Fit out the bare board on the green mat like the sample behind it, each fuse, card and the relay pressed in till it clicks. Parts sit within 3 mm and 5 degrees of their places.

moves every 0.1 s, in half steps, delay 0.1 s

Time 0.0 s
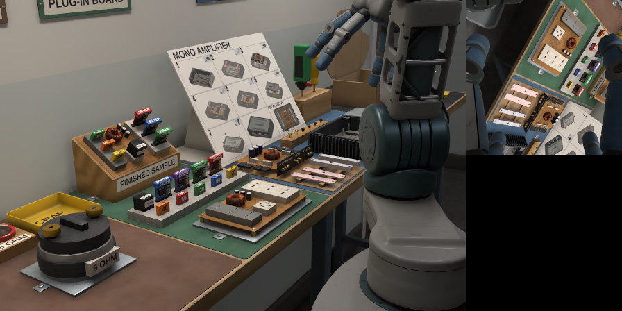C518 R554545502458591500436470571161t500407658i593500658m500593658r407500658e568500446

hold
B495500500
B482500500
B467500500
B461500500
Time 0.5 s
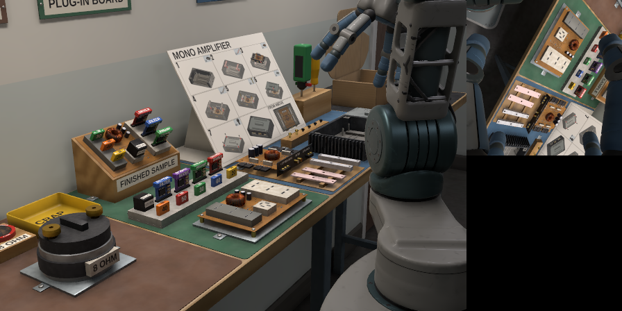C518 R560545498458591500436470571161t500407658i593500658m500593658r407500658e575500443

B466500500
B479500500
hold
hold
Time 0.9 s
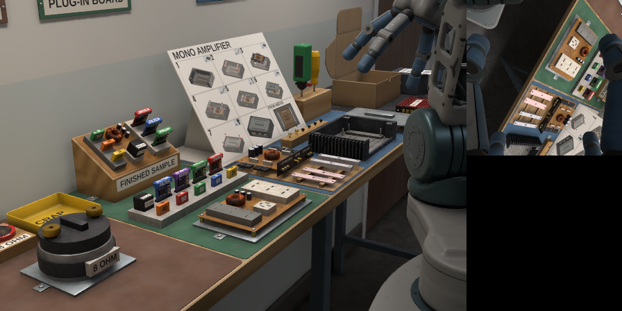C518 R569545493457590500436470571161t500407658i593500658m500593658r407500658e584500438

hold
hold
hold
hold
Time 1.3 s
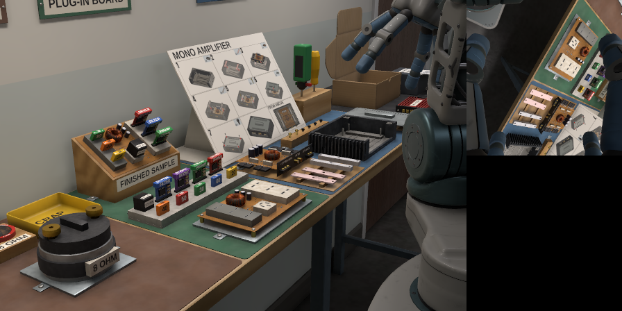C518 R569545493458591500436470571161t500407658i593500658m500593658r407500658e584500438

hold
R500502500499498498500
R500508500496492493500
R498518501493486488500e487498510
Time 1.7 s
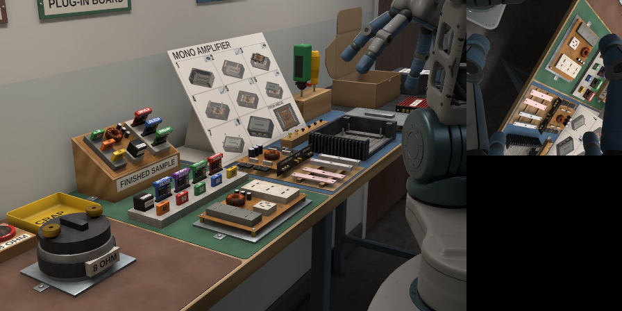C518 R569546493461592496433474569161t500407658i593500658m500593658r407500658e584500439

R496526505491478480500e478498514
R490532510490470474500e475496516
R486536519492464470500e470496519
R478538531498460469500e464496518
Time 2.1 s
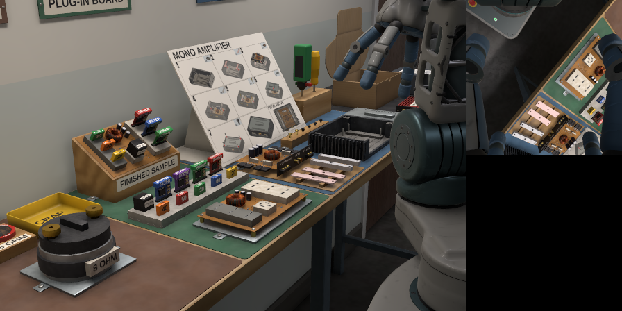C518 R568552495478596484417490556161t500407658i593500658m500593658r407500658e578499442

R463540544504456470500e460498518
R442542551509452475500e455498518
R419542552514452481500e452498513
R400540547518452487500e452498509
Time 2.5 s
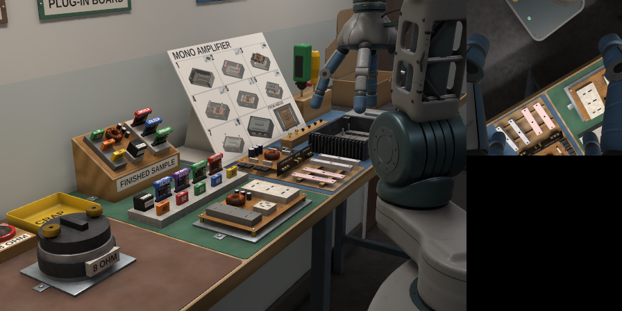C518 R557562506503599485403506524161t500407658i593500658m500593658r407500658e569498447

R384538535519454496500e455500505
R379534522516460505500e458500498
R382530507512466509500
R394526495509470511500
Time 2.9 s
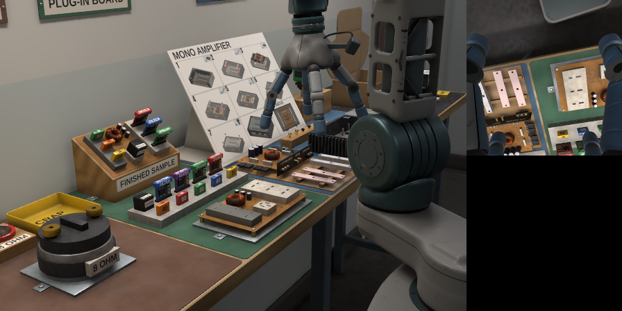C518 R532570511506600497400506495161t500407658i593500658m500593658r407500658e560498449

R416520490506478510500
R446512489503486510500
R475504493
R495500498
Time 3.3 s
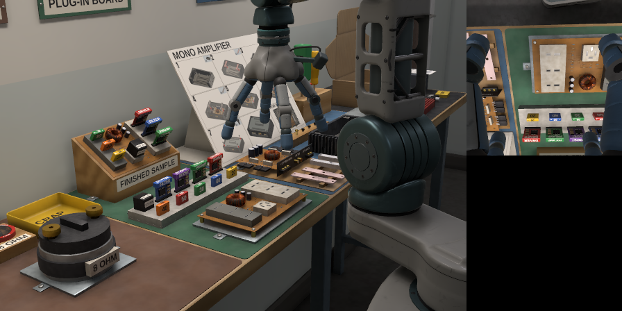C518 R519573510501600500401501483161t500407658i593500658m500593658r407500658e556498449

hold
hold
hold
R477502524t500505500i495500500m500495500r505500500
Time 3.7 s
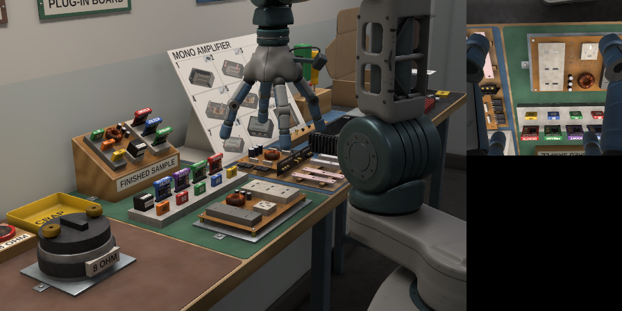C518 R519573510500600500401500483161t500407658i593500658m500593658r407500658e557498449

R457504547t500511500i489500500m500489500r511500500
R453508552500498500500t500512500i488500500m500489500r511500500
R462508542t500511500i489500500m500489500r511500500
R466508537t500511500i489500500m500489500r511500500
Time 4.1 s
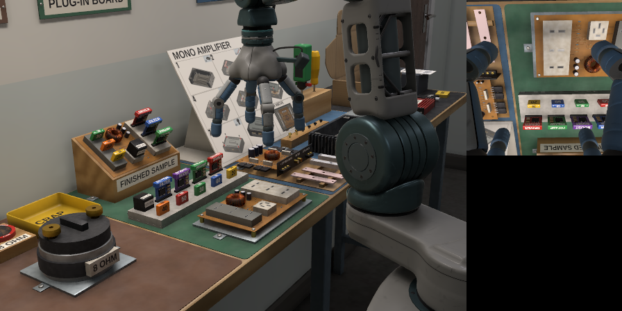C518 R511574519500600500402500483142t500420658i581500658m500581658r419500658e549500459

R466510537t500511500i489500500m500489500r511500500
R468514536t500511499i490500499m500490499r510500499
R469518534t500511500i490500500m500490500r510500500
R469520534t500512500i489500500m500489500r511500500
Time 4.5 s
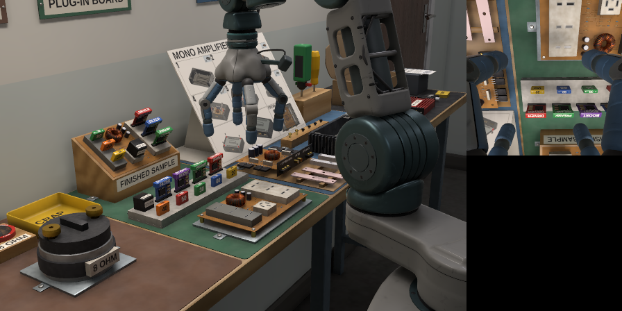C518 R504577527500600500402500483115t500434657i568500658m500568658r432500658e543503468

R469520534t500512500i488500500m500488500r512500500
R471524530t500512500i489500500m500489500r511500500
R474530528t500512500i489500500m500489500r511500500
R476532527501498502500t500512500i488500500m500488500r512500500
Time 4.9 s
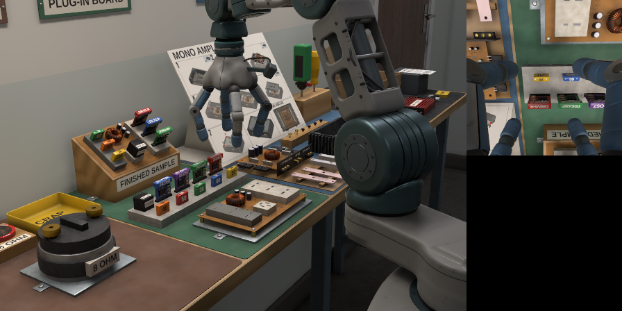C518 R498582534500600500402500483087t500450658i555500658m500555658r445500658e537508475

R476532527t500512500i488500500m500488500r512500500
R481526520t500512500i488500500m500487500r512500500
R486522512t500512500i487500500m500487500r513500500
R491520509t500511500i487500500m500487500r513500500
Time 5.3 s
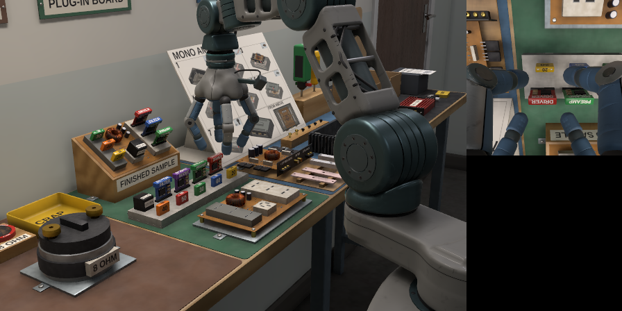C518 R493589539500600500402500482052t500467658i538500658m500538658r461500658e534512480

R491520509t500506500i487500500m500487500r513500500
R495512507t500505499i492500498m500492498r507500498
Rt500519492i474500488m500473488r526500488
Rt500507497i490500496m500490496r510500496
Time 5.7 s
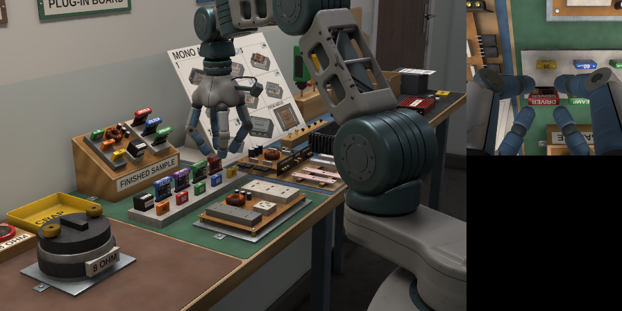C518 R492591540500600500402500482028t500477656i524500655m500524655r475500655e533514481

Rt500512494i479500490m500479490r521500490
R498500501t500489505i511500506m500512506r489500506
R490506506
R483514510
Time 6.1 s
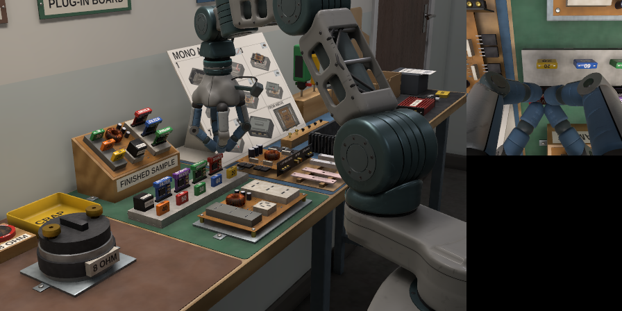C518 R492591540500600500402500482026t500476657i521500655m500521655r479500655e532514482

R484522509
R493522504t500499500
R498518501
R500510500
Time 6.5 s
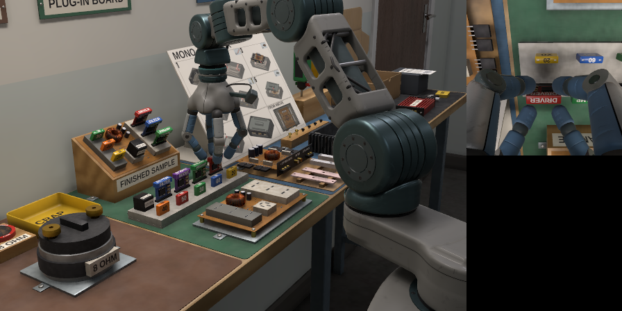C518 R490596542500600500402500482036t500472658i527500657m500527657r473500657e530517483

R500506500
hold
hold
Rt500506500i494500500m500494500r506500500
Rt500506499i495500499m500495499r505500499
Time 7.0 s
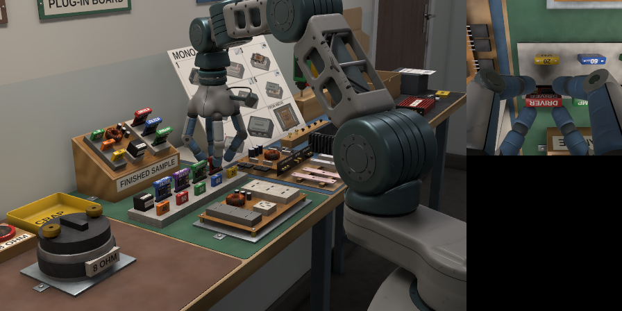C518 R490596542500600500402500482036t500473658i527500657m500527657r473500657e530517483

Rt500514493i479500490m500479490r521500490
Rt500505500i495500500m500495500r505500500
Rt500499501i501500501m500500501r499500501
Rt500511495i482500491m500482491r517500491
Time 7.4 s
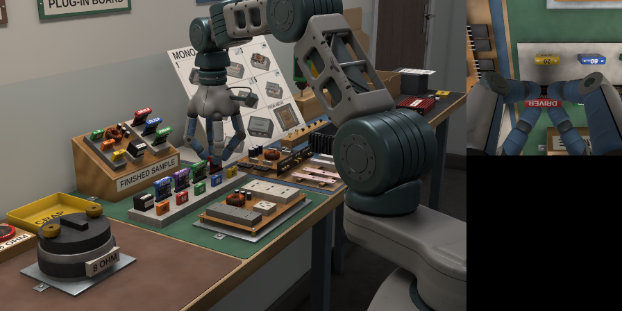C518 R490596542500600500402500482021t500480656i519500656m500520656r480500656e530517483

Rt500523485i464500474m500464474r535500475
Rt500528480i458500465m500458465r542500466
R500496500r540500467
R500480500t500525483i460500467m500460467r539500468
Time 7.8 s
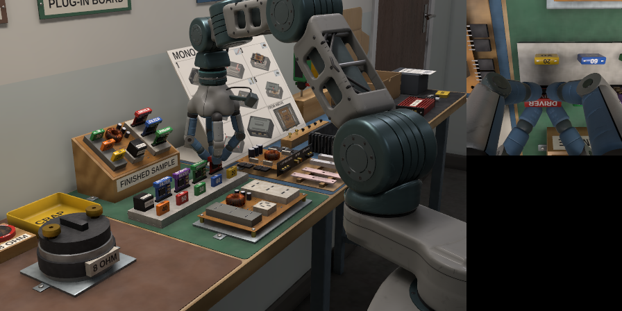C518 R490596542500600500402500482015t500483654i517500655m500517655r483500655e530517483

R503464496
R519456476
R534458451
R551470428
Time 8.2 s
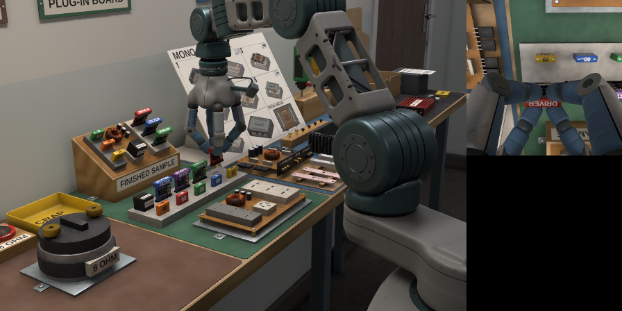C518 R492589538500600500402500482015t500483654i517500655m500517655r483500655e534511478

R561486413499500503500
R565496408497500504500
R565500411497500504500
R549510429
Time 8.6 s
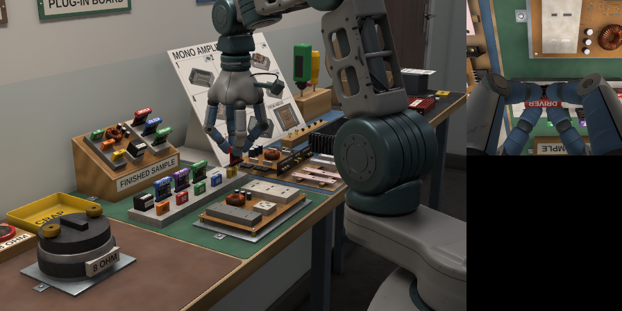C518 R504586520497600501402497482015t500483654i517500655m500517655r483500655e547500460

R534518451
R516514475
hold
hold
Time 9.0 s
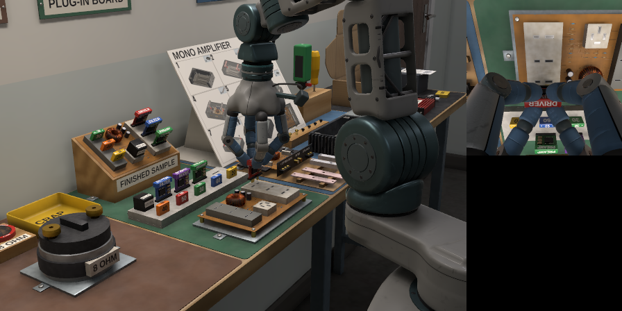C518 R511589511497600500402497482015t500483654i517500655m500517655r483500655e551499455

hold
R500502500
R500504500
R500506500
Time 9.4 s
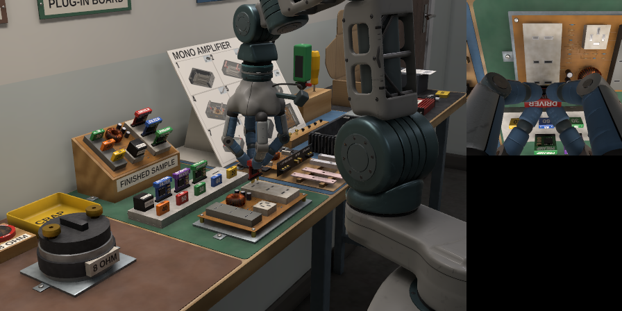C518 R510589511497600500402497482015t500483654i517500655m500517655r483500655e551499455

R500510500
R500512500
R500512500
R500512500
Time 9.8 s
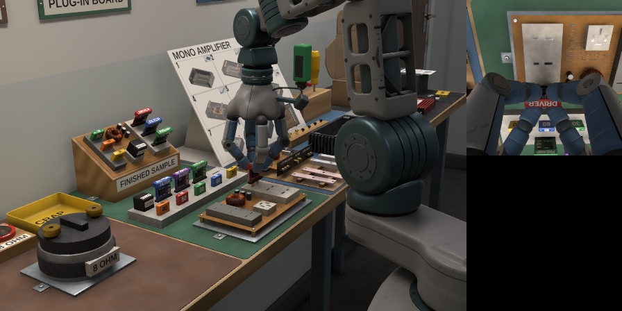C518 R510591511497600500402497482015t500483654i517500655m500517655r483500655e550499456

R500516500
R500518500500500500500
R500522500
R500524500
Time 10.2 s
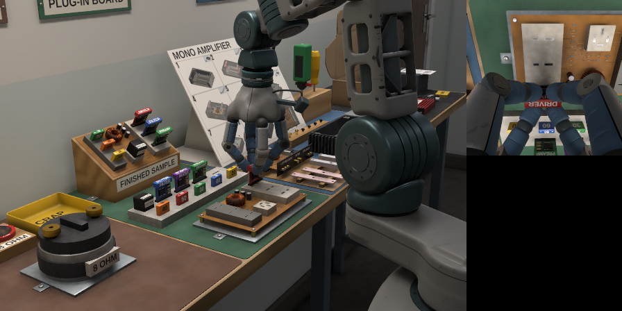C518 R510592511496600500402496481015t500483654i516500655m500517655r483500654e550499456

R500528500
hold
R502514499
R502510499
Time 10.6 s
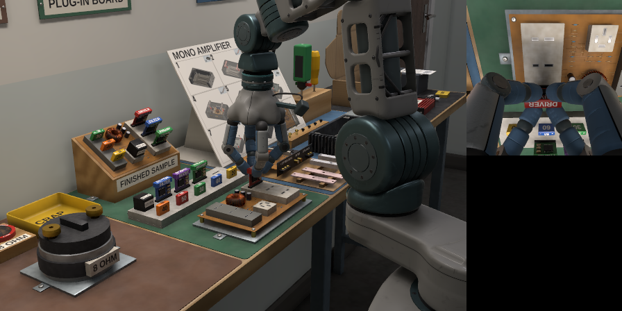C518 R510593511496600501402497481015t500484654i516500655m500517655r483500654e550499456

R502506499
R500502500
R500498500
R500496500
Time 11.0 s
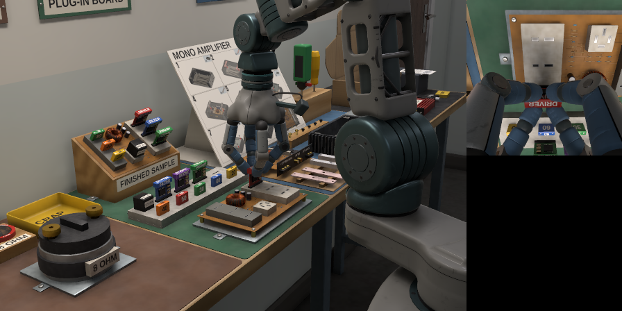C518 R510593511497600500402497481015t500483654i516500655m500517655r483500654e550499456

hold
hold
R500500500
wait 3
Rt500516491i474500483m500474483r526500483
Rt500503499i495500498m500495498r505500498
Rt500498500i502500500m500502500r498500500
Rt500497500i503500500m500503500r497500500
Rt500497499i503500499m500503499r497500499
hold
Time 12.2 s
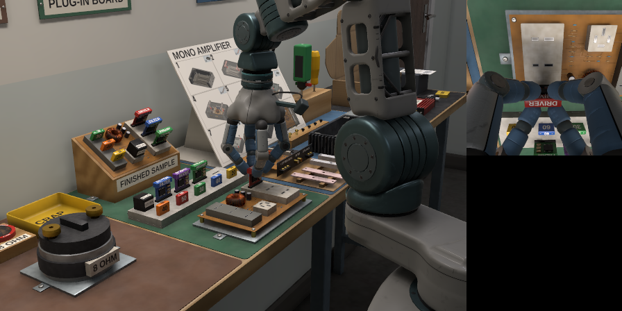C518 R510593511497600500402497482024t500479654i521500655m500522655r478500654e550499456

Rt500499500
hold
R500492500
R502476499t500501500
R493466499
R469470499t500499501i502500501m500502501r499500501
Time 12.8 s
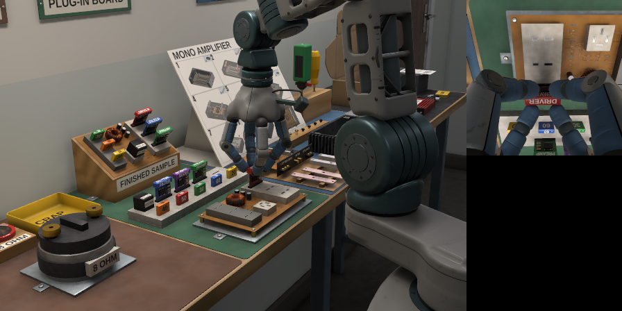C518 R510589511497600500402497482024t500479654i521500655m500522655r478500654e551499455

R442480496501500497500t500495503i504500502m500503502r496500502
R423492493t500504498i489500495m500488495r511500496
R414506491t500498501i501500501m500500501r499500501
R420526492499500498500t500511495i482500492m500483491r517500492
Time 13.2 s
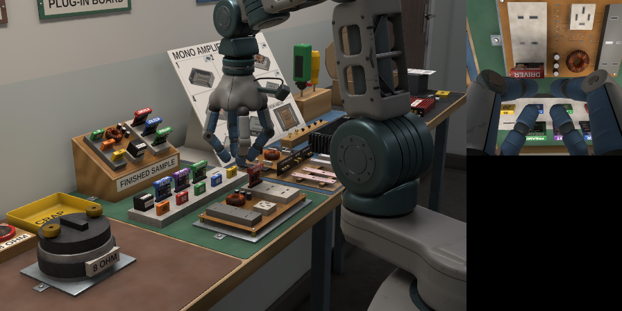C518 R497586510498600500402498482020t500479655i518500654m500518654r481500654e542501458

R437540494t500497502i502500502m500502502r498500502
R464544497502500499500t500510496i485500492m500484492r516500492
R486536499t500493504i511500506m500511506r489500506
R497518499
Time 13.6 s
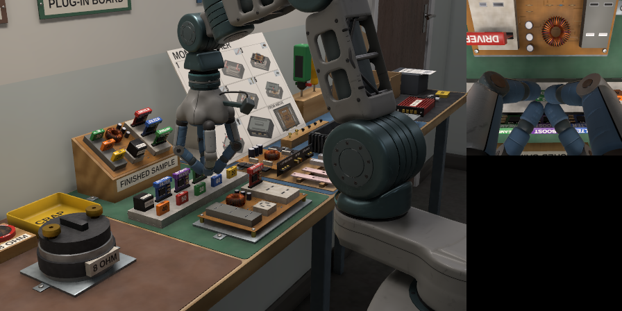C518 R486594509500600500402500482008t500484653i511500651m500511652r489500651e534504461

R500506500500500500500t500492504
Ri506500502m500506502
hold
R497502502
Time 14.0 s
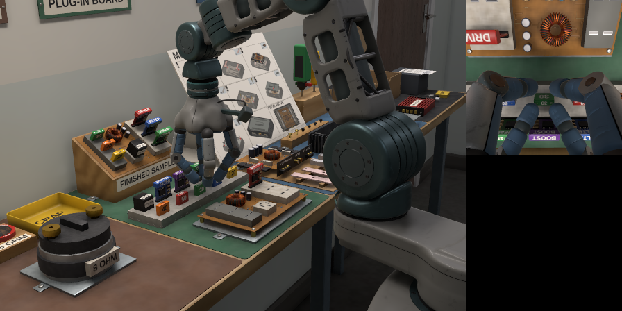C518 R486596509500600500402500482029t500476657i523500657m500523657r477500657e533504461

R484510509
R478518514
R485524511
R495522503
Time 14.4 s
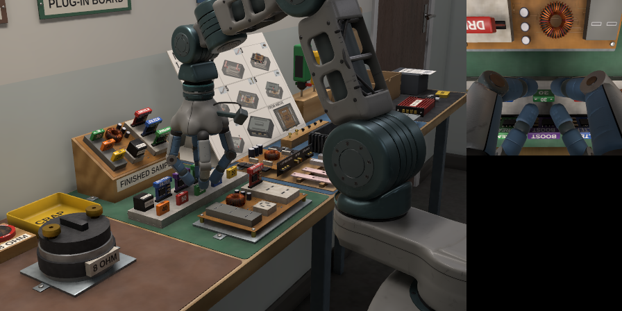C518 R483599511500600500402500482029t500476658i524500657m500524657r476500658e530506464

R500514500
R500510500
hold
hold
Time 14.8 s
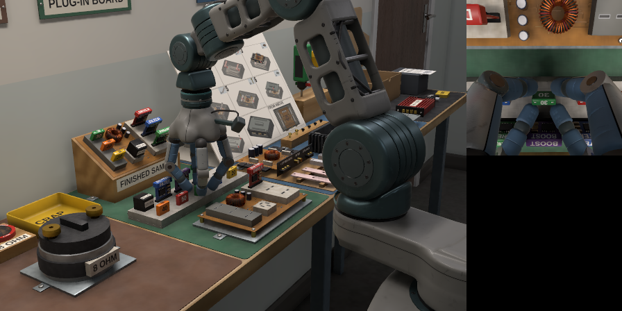C518 R483601511500600500402500482029t500476658i524500657m500524657r476500658e529506465

Rt500504500i496500500m500497500r504500500
Rt500505500i495500500m500495500r505500500
Rt500505500i495500500r505500500
Rt500505500i495500500m500495500r506500500
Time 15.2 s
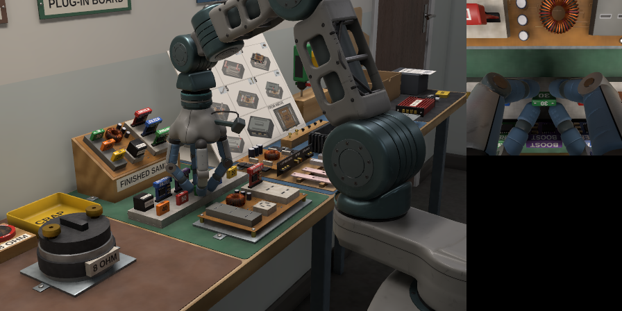C518 R483601511500600500402500482021t500480658i520500658m500520657r480500658e529506465

Rt500505500i495500500m500495500r505500500
Rt500503498i495500498m500496498r505500497
Rt500515491i477500486m500477486r524500485
Rt500525483i463500472m500463472r538500471
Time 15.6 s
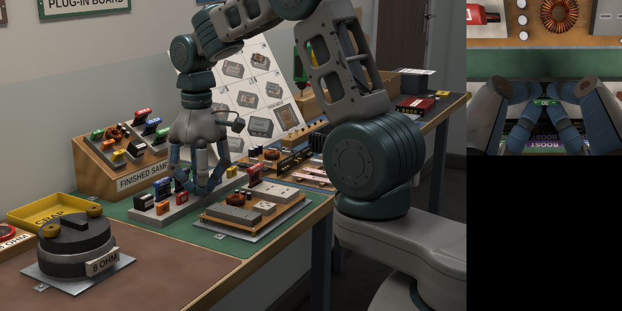C518 R483601511500600500402500482012t500485656i515500656m500515656r485500656e529506465

R499498498t500529480i459500465m500459466r542500465
R499484498t500528480i459500465m500459466r542500464
R501466497i459500465m500459465r542500463
R506458485
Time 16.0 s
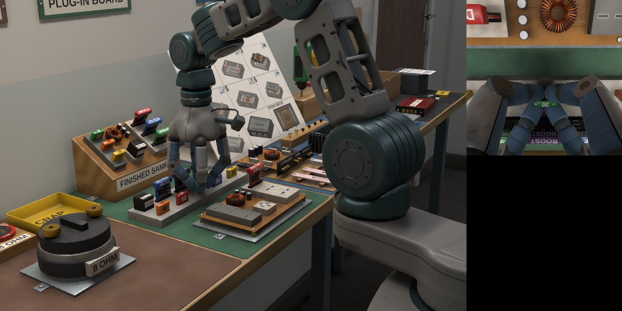C518 R483598511500600500402500482010t500486655i514500655m500514655r486500656e530505464

R512456468
R523468443
R530482423
R534492414499500503500
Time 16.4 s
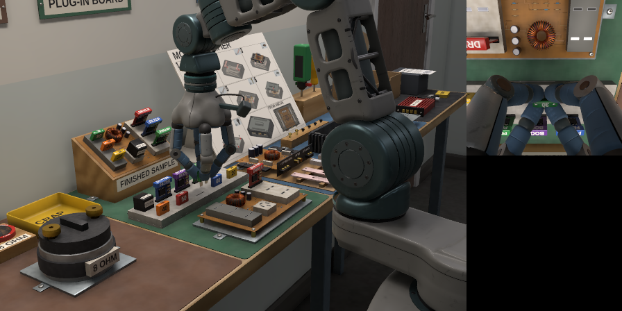C518 R487591500499600500402499482010t500486655i514500655m500514655r486500656e537501454

R534500417
R527508434
R517516456
R508514477
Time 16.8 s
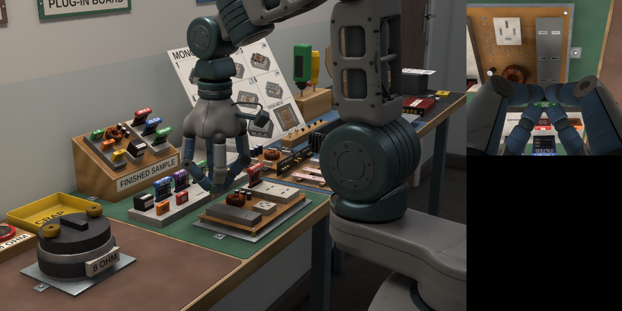C518 R493593486498600501402498482009t500486655i514500655m500514655r486500656e545498444

hold
hold
hold
hold
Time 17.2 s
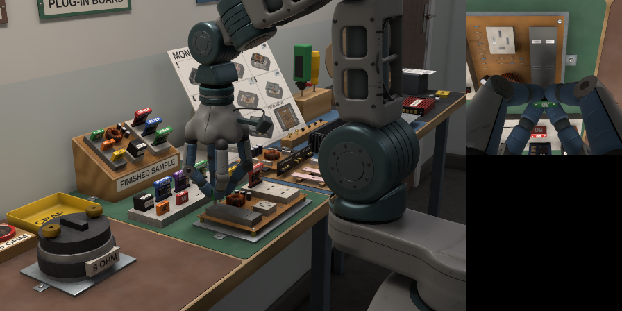C518 R493593485498600500402498482009t500486655i514500655m500514655r486500656e545498444

R501504502
R501508502
R501510502
R500508500
R500508500
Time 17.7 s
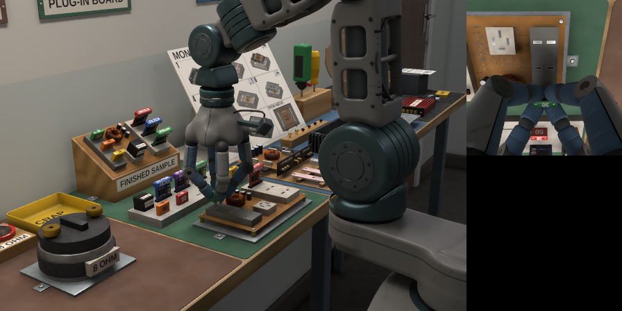C518 R493595485498600500402498482009t500486655i514500655m500514655r486500656e545499444

R500510500
R500512500
R500512500
R500514500
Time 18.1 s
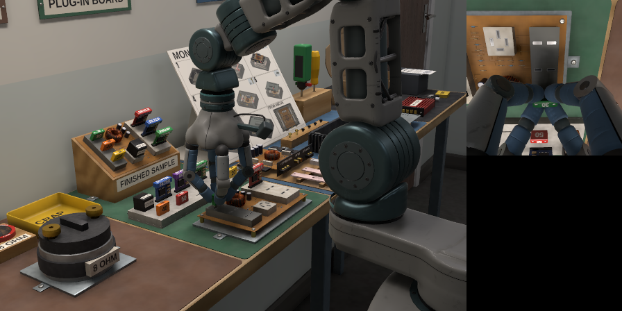C518 R493597485498600500402498482009t500486655i514500655m500514655r486500656e544499445

R500516500
R500518500
R500522500
R500520500
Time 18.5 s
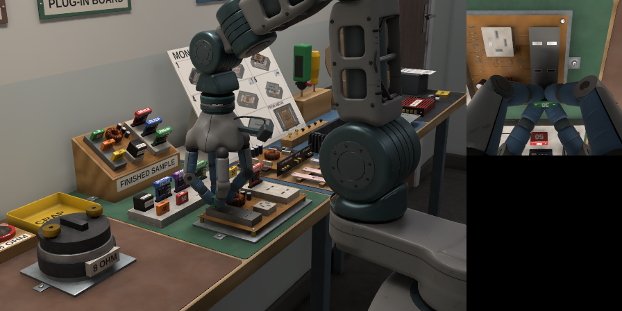C518 R493598485498600500402498482009t500486655i514500655m500514655r486500656e544499445

R500518500
R500514500
R500510500
R500506500
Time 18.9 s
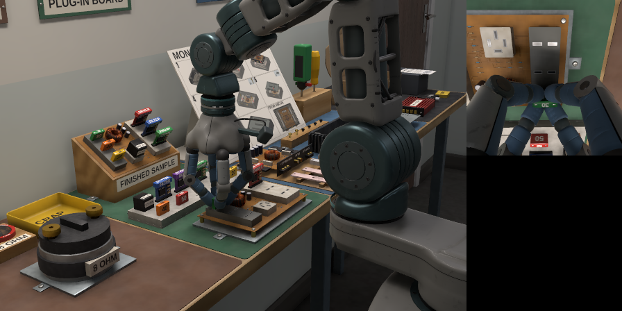C518 R493598485498600500402498482009t500486655i514500655m500514655r486500656e544499445

R500502500
R500498500
R500496500
hold
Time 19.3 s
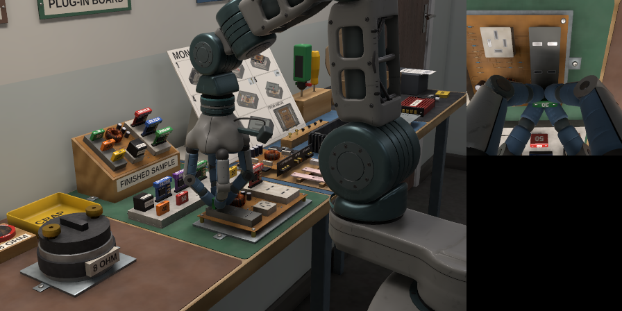C518 R493598485498600500402498482009t500486655i514500655m500514655r486500656e544499445

hold
R500500500500500500500
hold
hold
hold
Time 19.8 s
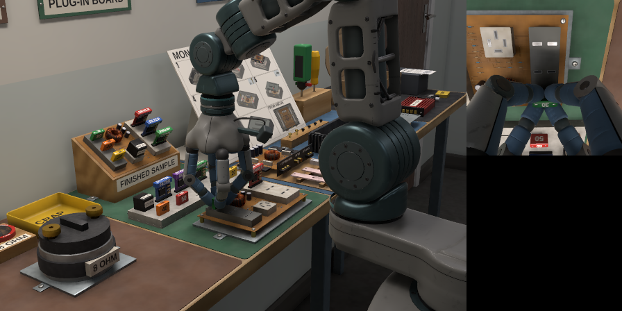C518 R493598485498600500402498482014t500484655i516500656m500516656r483500656e544499445

Rt500520487i469500477m500469477r532500476
Rt500506497i490500495m500490495r510500495
Rt500499500i501500500m500501500r499500500
Rt500497500i503500500m500503500r497500500
Rt500496500i504500500m500504500r496500500
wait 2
Rr500500499
R500496500
R500480500
